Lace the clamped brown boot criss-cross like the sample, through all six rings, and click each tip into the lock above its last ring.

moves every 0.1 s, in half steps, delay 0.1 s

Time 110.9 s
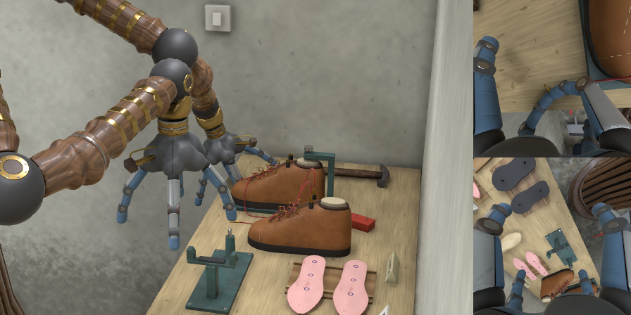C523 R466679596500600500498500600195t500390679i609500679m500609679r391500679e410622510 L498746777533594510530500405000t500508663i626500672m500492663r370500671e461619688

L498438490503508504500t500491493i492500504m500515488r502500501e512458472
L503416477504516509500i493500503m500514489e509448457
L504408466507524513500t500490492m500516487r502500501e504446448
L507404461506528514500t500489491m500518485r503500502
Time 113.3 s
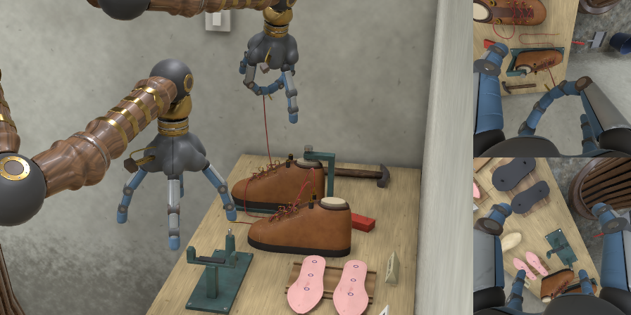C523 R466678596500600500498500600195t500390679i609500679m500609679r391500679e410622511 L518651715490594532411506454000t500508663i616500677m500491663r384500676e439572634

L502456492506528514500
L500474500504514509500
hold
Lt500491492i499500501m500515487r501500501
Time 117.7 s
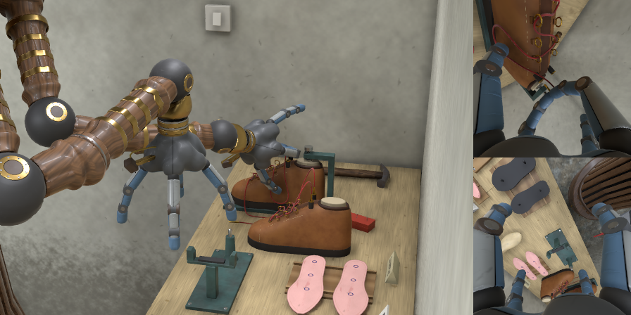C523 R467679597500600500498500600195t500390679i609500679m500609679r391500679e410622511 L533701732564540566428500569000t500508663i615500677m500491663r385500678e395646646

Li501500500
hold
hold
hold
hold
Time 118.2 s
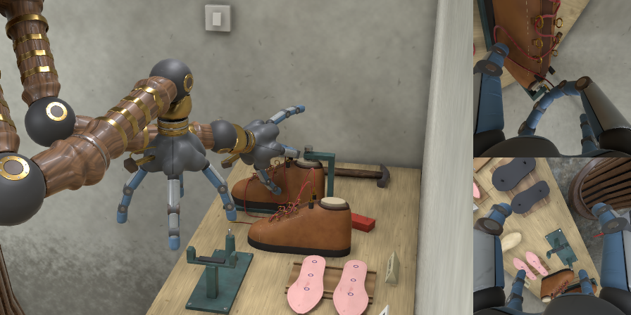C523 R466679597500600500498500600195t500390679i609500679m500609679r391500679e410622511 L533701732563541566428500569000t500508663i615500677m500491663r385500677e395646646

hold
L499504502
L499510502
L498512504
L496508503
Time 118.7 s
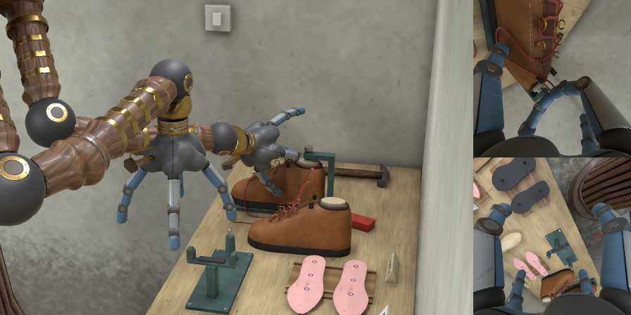C523 R466679596500600500498500600195t500390679i609500679m500609679r391500679e410622511 L533703732563541566428500569000t500508663i615500677m500491663r385500677e395647647

L496504503
hold
Lt500494495m500511492
Lt500493494m500513490
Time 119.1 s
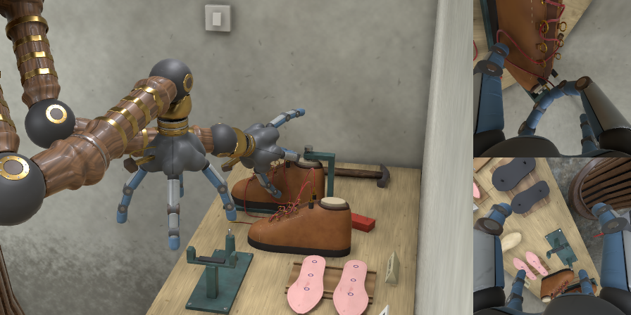C523 R466679596500600500498500600195t500390679i609500679m500609679r391500679e410622511 L533703732564540566428500569000t500508663i615500677m500491663r385500677e395648648

L498502504499500502500t500491493m500515488
L496502503492500507500t500490491m500517486
L496500503486500513500t500489490m500518484e555432454
L497498501485500515500
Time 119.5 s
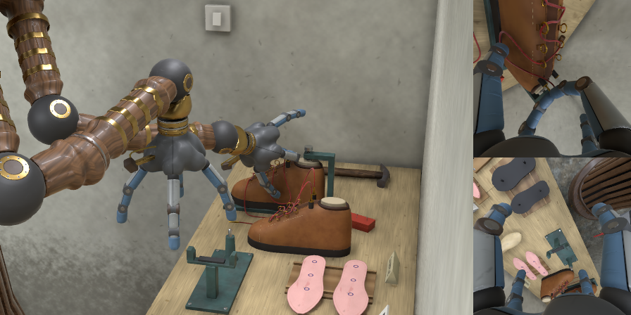C523 R466679597500600500498500600195t500390679i609500679m500609679r391500679e410622511 L532703732561547563428500570000t500508663i615500677m500491663r385500677e400640642

L499498502483500516500
L496498503483500516500
L495498504484500514500t500492493m500514489
L495498504483500516500t500493495i499500500m500512491e537476499
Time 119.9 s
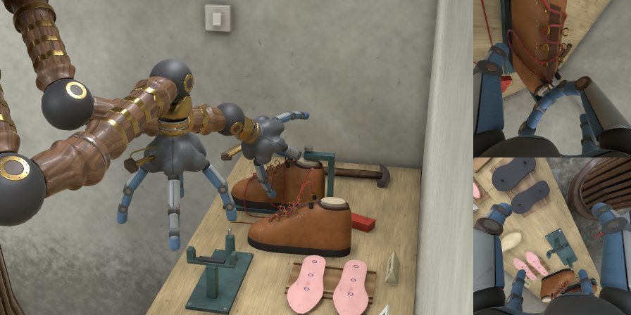C523 R467679596500600500498500600195t500390679i609500679m500609679r391500679e410622511 L532704732555561557428500570000t500507663i615500678m499491663r385500677e408633639

L498498504483500516500t500492493m501513489
L499498502483500516500t500493494m501512490
L499498502482500518500t500494495m501510492
L498498504481500519500t500495496m501509493
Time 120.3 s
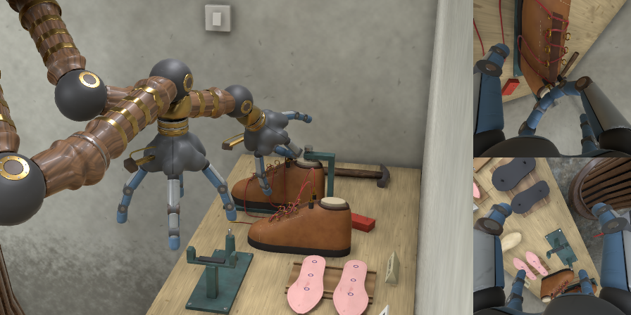C523 R466679596500600500498500600195t500390679i609500679m500609679r391500679e410622511 L532704732546575547428500570000t500508663i614500678m499492663r385500677e417627640

L498500504481500519500t500494495i501500500m501511492
L500500504482500518500t500492494m501512490
L498500504481500519500t500493495m501511492
L498500504479500518500t500492494m501512491e563456522
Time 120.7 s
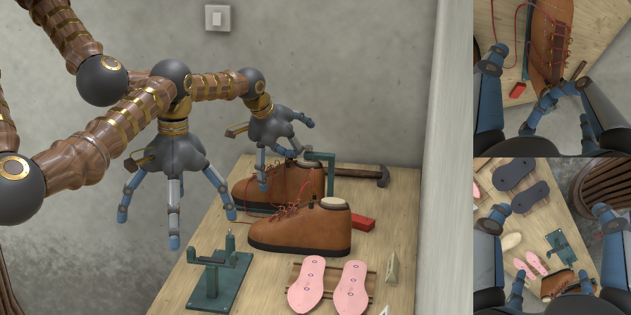C523 R466679596500600500498500600195t500390679i609500679m500609679r391500679e410622511 L532704732534587536428500570000t500508663i615500677m499492663r385500677e429619643

L500498504479500518500t500491493m501514489
L500498504481500519500t500490491m501516487
L498498504481500519500t500491493m501514489
L498498504482498518500t500490491m501516487
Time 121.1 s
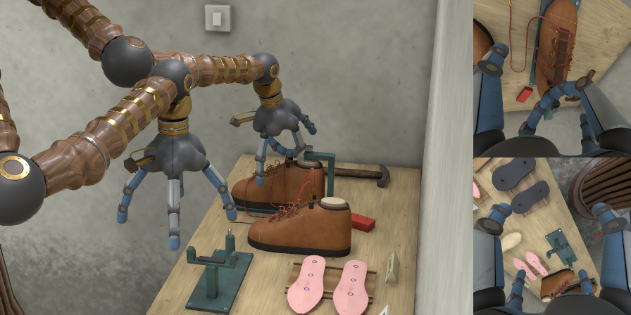C523 R467679597500600500498500600195t500390679i609500679m500609679r391500679e410622511 L532704731521595522429500570000t500508663i615500678m499492663r385500677e441611649

L498500504483498516500t500491493m501514489
L498500504487500511500t500494495i499500500m501509493r501500500
L496502503493500505500m501511492
L497506501496500503500t500492494i500500499m501512491r499500500
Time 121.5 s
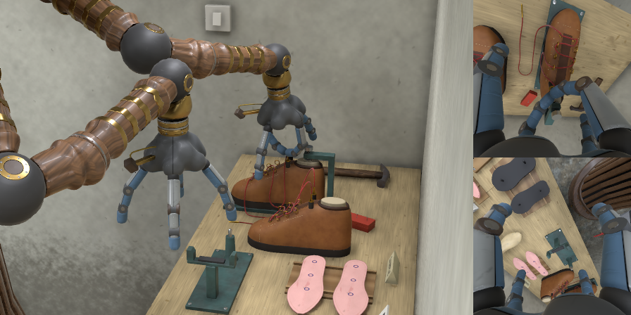C523 R467679597500600500498500600195t500390679i609500679m500609679r391500679e410622511 L531704731513598513428500569000t500508663i614500678m499492663r386500678e448607654

L497512501t500491493m501514489
L496516503t500490492m501516488
L498518504t500489491i501500500m501517486
L499512502t500488490m501518485
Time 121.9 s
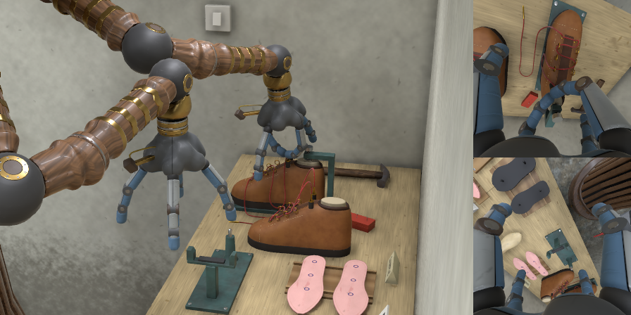C523 R466679596500600500498500600195t500390679i609500679m500609679r391500679e410622511 L531705731512599512428500569000t500508663i615500677m499492663r384500677e449608655

hold
hold
L496506503
L496504503e504496502
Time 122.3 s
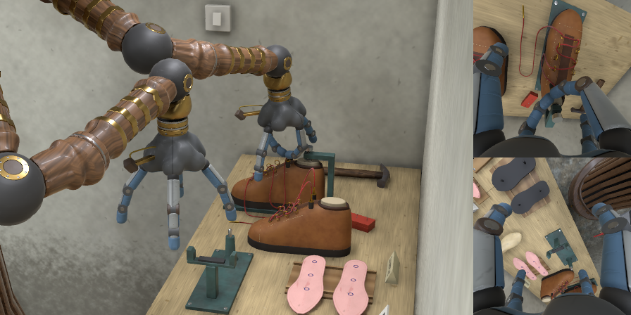C523 R466679596500600500498500600195t500390679i609500679m500609679r391500679e410622511 L531705731512599512428500569000t500508663i615500677m499492663r384500677e449608655

L499500502
L499496502
hold
Lt500492493i499500500m501513490r501500500
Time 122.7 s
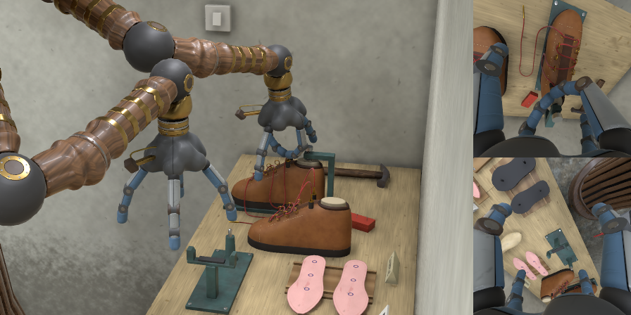C523 R467679597500600500498500600195t500390679i609500679m500609679r391500679e410622511 L532705731512599512428500569000t500508663i615500677m499492663r384500677e449607655

Lt500495495m501509493
Lt500494495m501510493
Li501500500m501510492r499500499
Lt500497496i509500496m501506494r491500496
L496498503t500503498i517500491m501498497r483500491
Lt500507499i523500486m501493499r473500483
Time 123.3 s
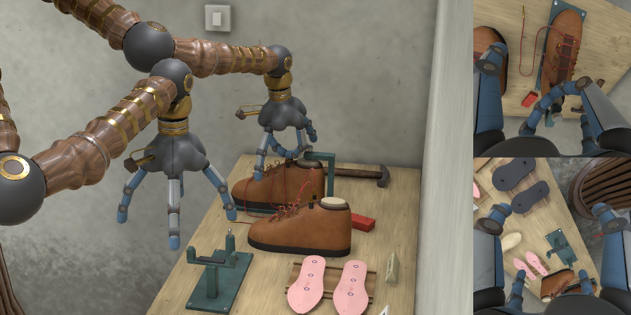C523 R467679596500600500498500600195t500390679i609500679m500609679r391500679e410622511 L531705731512599512428500569000t500509663i622500674m500492662r378500674e449607655

Lt500508501i517500489m500492501r478500485
Lt500505501i514500490r485500488
Li509500493r493500494
Li507500494
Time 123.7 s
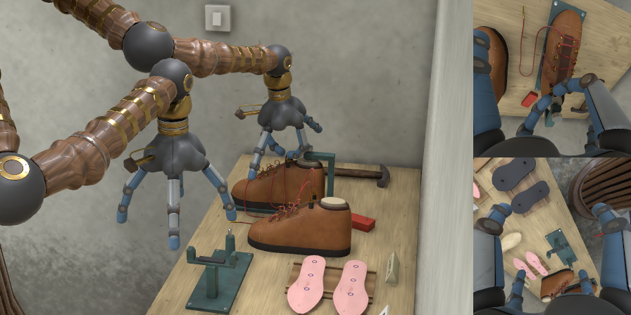C523 R466679596500600500498500600195t500390679i609500679m500609679r391500679e410622511 L531705731512599512428500569012t500516663i642500661m500484663r356500659e449607655

hold
hold
L497496501
L494482499i501500500
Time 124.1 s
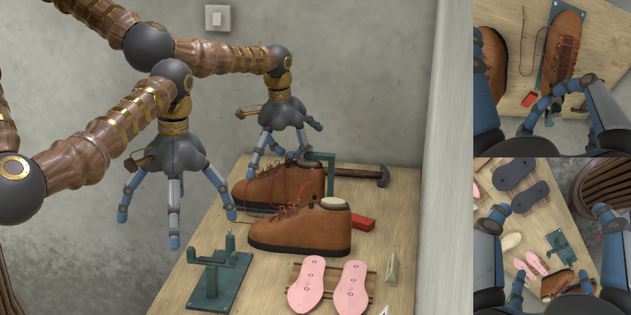C523 R466679597500600500498500600195t500390679i609500679m500609679r391500679e410622511 L531704731512599512428500569012t500516663i645500658m500484663r354500657e449607655

L489468494
L484462492500494500500
L477460488500488500500e490478477
L468456483503480499500e484472467
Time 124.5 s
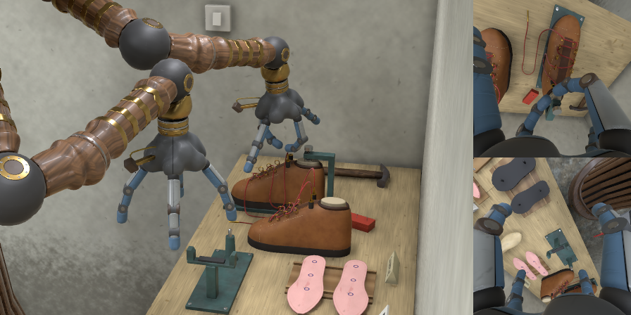C523 R466679596500600500498500600195t500390679i609500679m500609679r391500679e410622511 L528697729512598513425500566012t500516663i646500657m500484663r354500657e447603650

L460458481503470499500
L457466482503466499500
L460474486503466499500
L463486494502466501500
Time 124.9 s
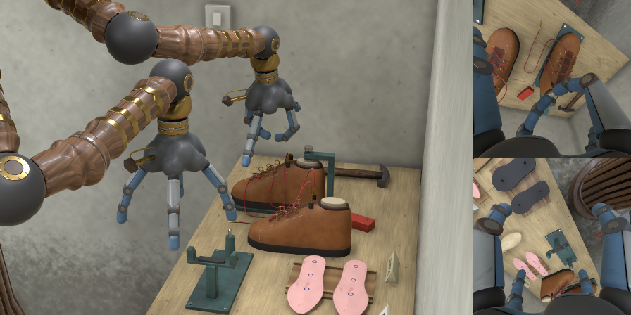C523 R466679596500600500498500600195t500390679i609500679m500609679r391500679e410622511 L520689725510598518411500546012t500516663i646500658m500484663r354500657e440598641

L465496498504464502500e490492488
L467502499504464502500e490492488
L465500498502466501500
L465500498502466501500
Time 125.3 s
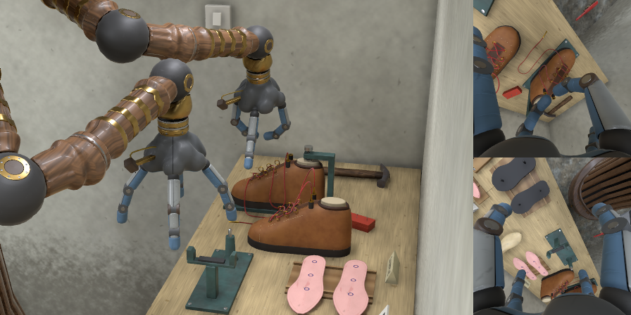C523 R467679597500600500498500600195t500390679i609500679m500609679r391500679e410622511 L512689724504598522402499520012t500516663i646500658m500484663r354500657e437596638

L465500498504466502500
L464502499504466502500
L464502499502466501500
L466500500502466501500e496496495
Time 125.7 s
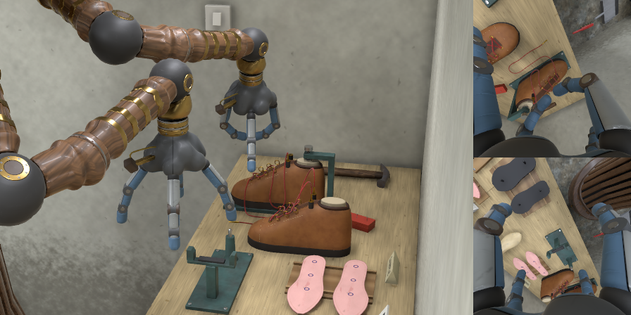C523 R466679596500600500498500600195t500390679i609500679m500609679r391500679e410622511 L504689724497597524400499493012t500516663i646500658m500484663r354500657e434597635

L467500499504466502500e497494496
L467500499504466502500e497494496
L465500498502466501500e497496496
L465500498502466501500e497498496
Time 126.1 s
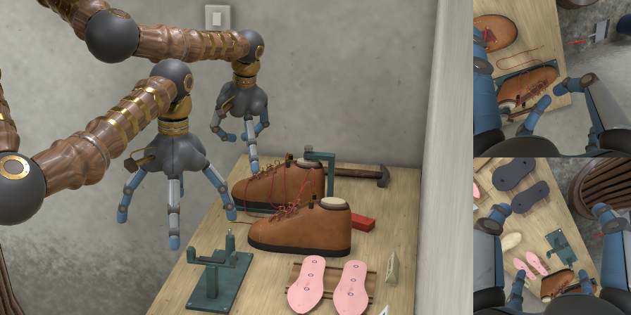C523 R466679596500600500498500600195t500390679i609500679m500609679r391500679e410622511 L497689723490596524406499466012t500516663i646500658m500484663r354500657e433595634

L466500500504464502500e499496497
L467502499504464502500
L467504499502466501500
L470510502502466501500
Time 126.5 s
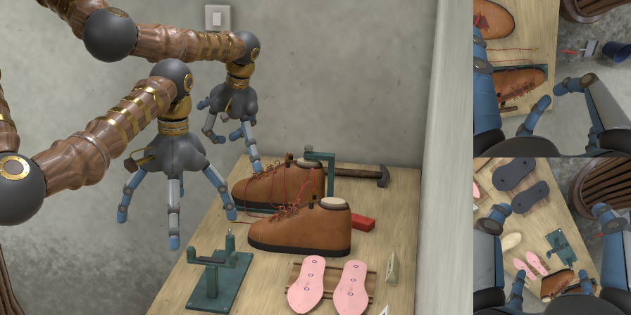C523 R466679596500600500498500600195t500390679i609500679m500609679r391500679e410622511 L489690722483596523419500442012t500516663i646500658m500484663r354500657e432595633

L470518505502466501500
L474528507501466503500
L477534509501466503500e519510519
L477536509501466503500e521508520
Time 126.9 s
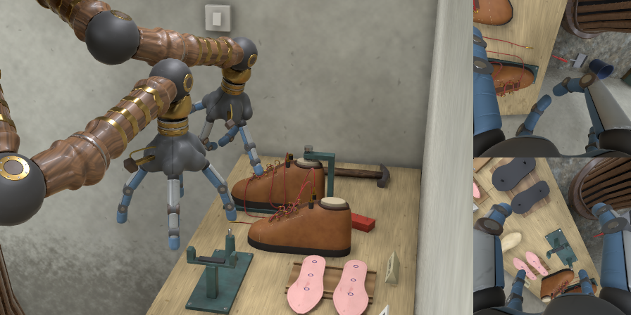C523 R466679596500600500498500600195t500390679i609500679m500609679r391500679e410622511 L484696723476595519438500422012t500516663i646500658m500484663r354500657e435597636

L477536509501466503500
L477536509501466503500
L477538509501466503500
L480538508502468501500
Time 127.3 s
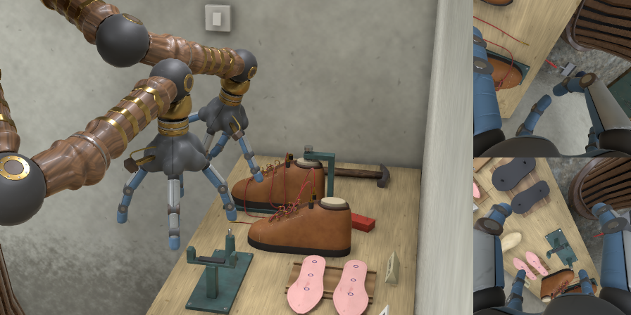C523 R466679597500600500498500600195t500390679i609500679m500609679r391500679e410622511 L479704724469594513461500408012t500516663i646500658m500484663r354500657e439600640

L483542507502472501500
L491550504500482500500e517520524
L501556503498492499500e514524525
L506562501498496499500e508530524
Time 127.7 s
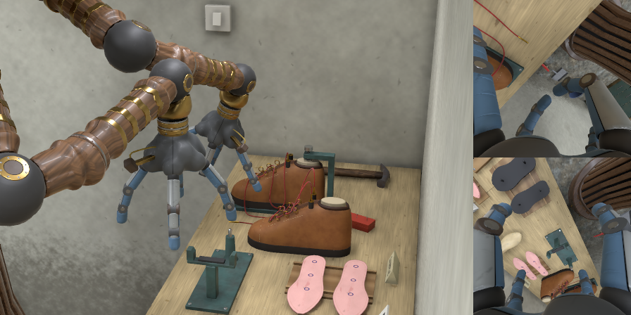C523 R466679596500600500498500600195t500390679i609500679m500609679r391500679e410622511 L477716725467594509475500403012t500516663i646500658m500484663r354500657e441605645

L507560499
L503536499
L499510502
hold
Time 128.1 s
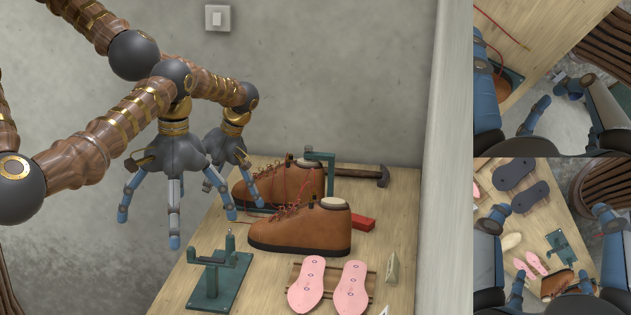C523 R467679597500600500498500600195t500390679i609500679m500609679r391500679e410622511 L479724724467594508476500403012t500516663i646500658m500484663r354500657e442610648

hold
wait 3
L499498502
hold
hold
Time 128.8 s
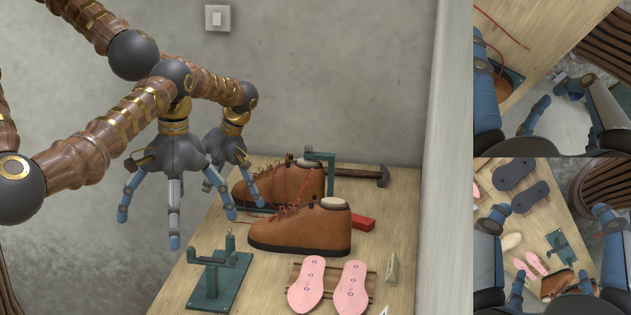C523 R466679597500600500498500600195t500390679i609500679m500609679r391500679e410622511 L479724724467594508476500403012t500516663i646500658m500484663r354500657e442610648

hold
L499522502m500501500
L500544500t500497498i499500501m500505497r502500502
L499546502t500498500i500500499m500502500r500500501
L498536504t500498499i499500500m500503498r501500501
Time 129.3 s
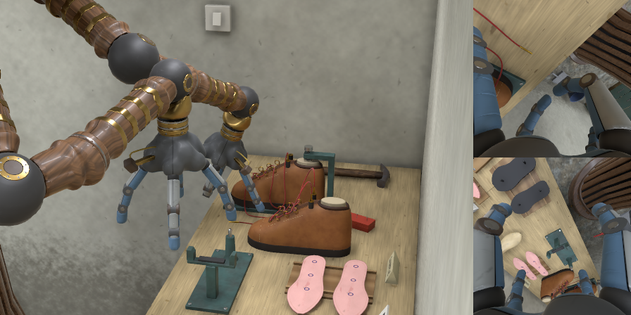C523 R466679596500600500498500600195t500390679i609500679m500609679r391500679e410622511 L479730724467594508476500403009t500514662i646500658m500486662r355500658e441614651

L497528501500500500500t500495496i497500503m500508494r504500503e502512513
L495522497t500500501i503500497m500501500r500500499
L487512491t500497498i503500498m500505497r499500499
L479506484t500494497i498500502m500508495r500500499
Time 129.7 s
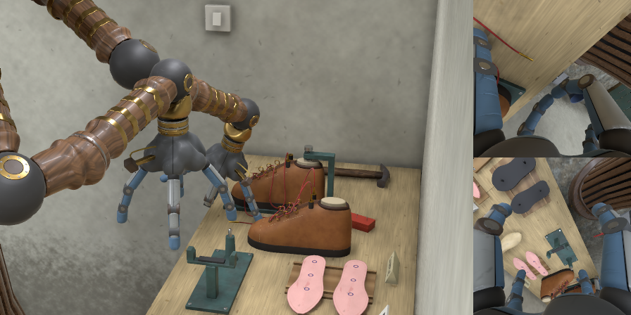C523 R466679597500600500498500600195t500390679i609500679m500609679r391500679e410622511 L478736724467594508476500403001t500511661i643499660m500491659r360500663e441616651

L474504480t500491493i492501506m500513490r504500503
L466502478t500493495i490501508m500510492r507500505
L454500480t500503504i502501498m500494505r495500496
L445502485e474498475
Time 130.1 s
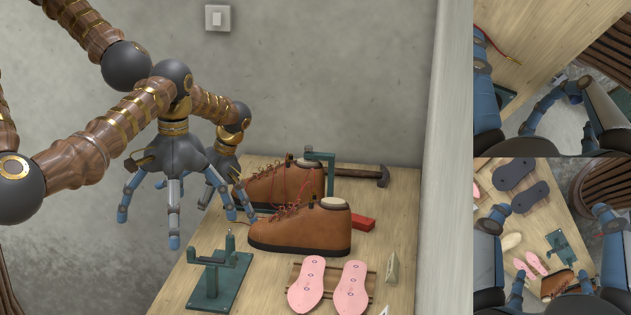C523 R467679596500600500498500600195t500390679i609500679m500609679r391500679e410622511 L473736719469595508476500403000t500508659i643499660m500494658r369500670e435615646

L440502489i504501496m500495505e477500479
L441500496i501501499e477500479
L442500503r495500496e479502484
L443500511i499501501r495500496e481504488
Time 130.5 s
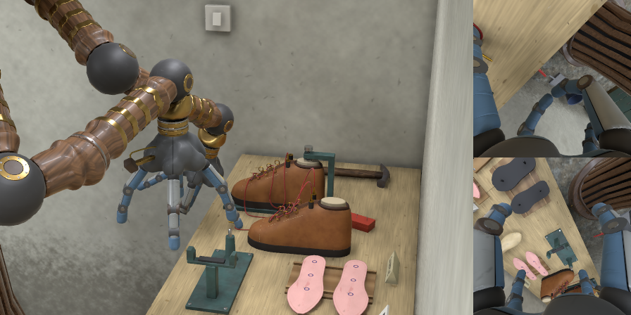C523 R466679596500600500498500600195t500390679i609500679m500609679r391500679e410622511 L460736717468594508476500403003t500511663i648500655m500488663r361500664e429615640

L445500519i498501502r495500496e486506493
L447500524i497500503r495500496e490508497
L448500527e491508500
L452498527i496500504e491510500
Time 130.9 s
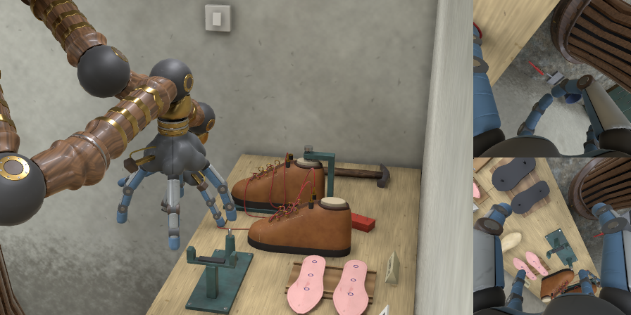C523 R466679596500600500498500600195t500390679i609500679m500609679r391500679e410622511 L448736721468594508476500403004t500511663i649501655m500488663r355500659e426616639

L458494521i496500504r498500498e493504496
L464486513
L478474507i498499502
L494468503500500500500i500499499
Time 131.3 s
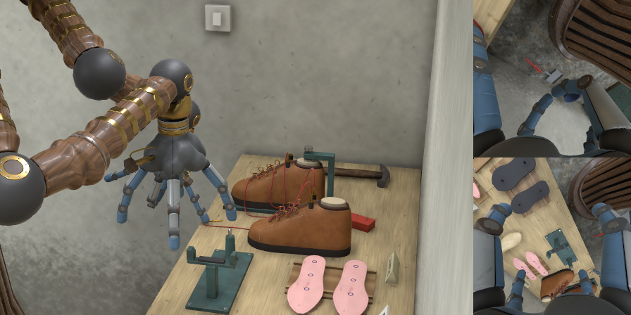C523 R466679597500600500498500600195t500390679i609500679m500609679r391500679e410622511 L440734725467594508476500403004t500511663i645501659m500488663r356500659e425616637

L507472499499500493500
L515482497497500485500i502500498
L522492496493500478500i505500496
L527498496493500474500i505500496
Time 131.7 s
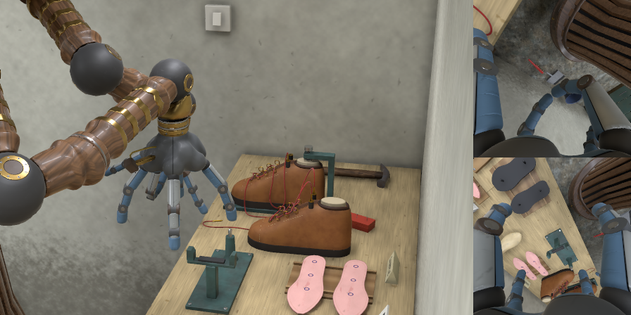C523 R466679596500600500498500600195t500390679i609500679m500609679r391500679e410622511 L443729724475597506476500403004t500511663i642500661m500488663r356500659e424613635

L531500493492500471500
L533500493492500471500
L537500494493500469500
L538500493493500469500
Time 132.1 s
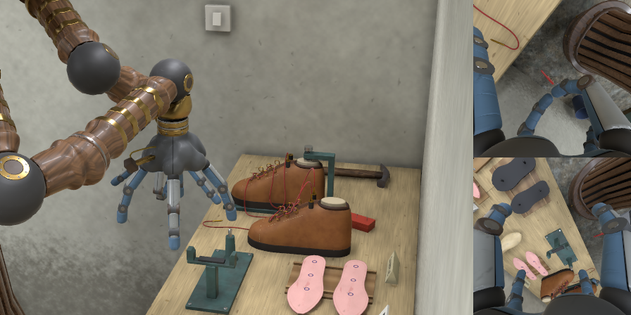C523 R466679597500600500498500600195t500390679i609500679m500609679r391500679e410622511 L451729722496600501476500403004t500511663i645500659m500488663r356500659e422613634

L539502491492500471500
L542502493492500471500
L544500494493500469500
L545498492492500469500
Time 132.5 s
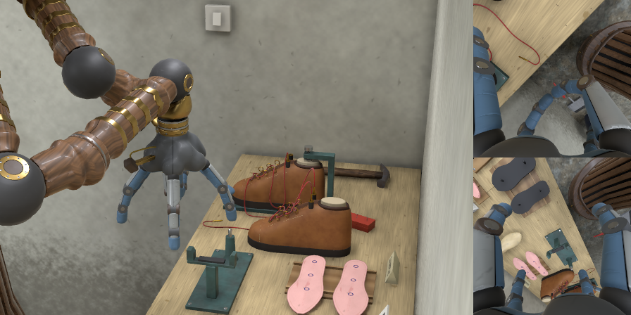C523 R466679596500600500498500600195t500390679i609500679m500609679r391500679e410622511 L462730720518598496476500403004t500511663i645500659m500488663r356500659e419616634

L548498489491500470500
L546498490494500472500
L527498496496500482500
L507500499
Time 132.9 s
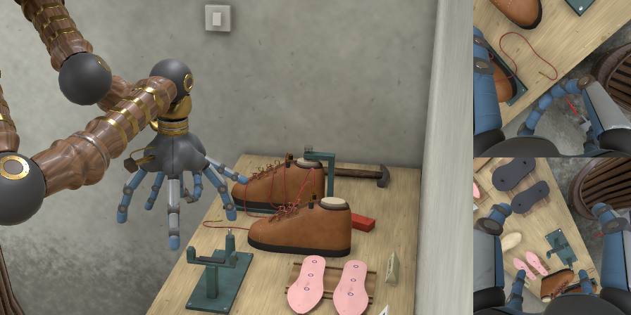C523 R466679597500600500498500600195t500390679i609500679m500609679r391500679e410622511 L473729717538592491476500403004t500511663i645500659m500488663r356500659e418619635

hold
hold
hold
hold
L508514502501488503500t500505500m500496500
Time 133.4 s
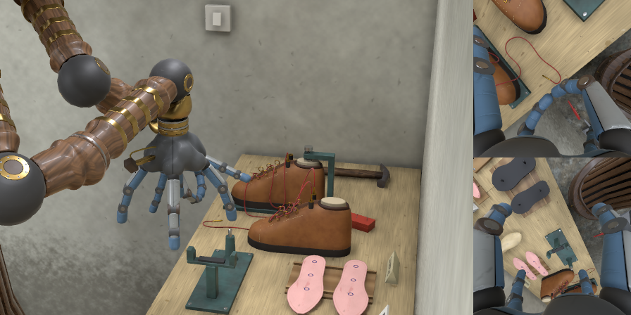C523 R466679596500600500498500600195t500390679i609500679m500609679r391500679e410622511 L473729717539591490476500403004t500511663i645500659m500488663r356500659e417619635

L517530502500474504500
L521536504500468504500t500504500m500496500
L520534506501468507500
L519532503501472507500e544468511
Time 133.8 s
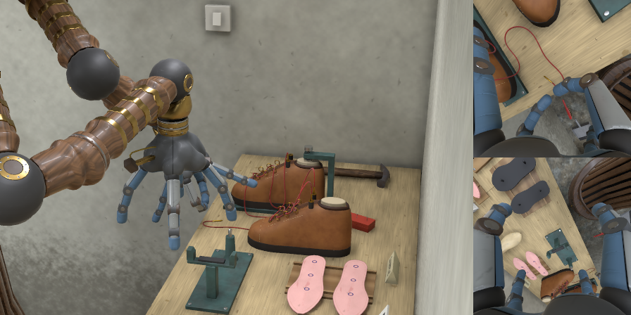C523 R467679596500600500498500600195t500390679i609500679m500609679r391500679e410622511 L478737718537593499498499400012t500516663i645500659m500484663r356500659e425614636

L519532503502476505500e537478515
L515532501501484503500e525490513
L512528499502492501500
L504516500500496500500
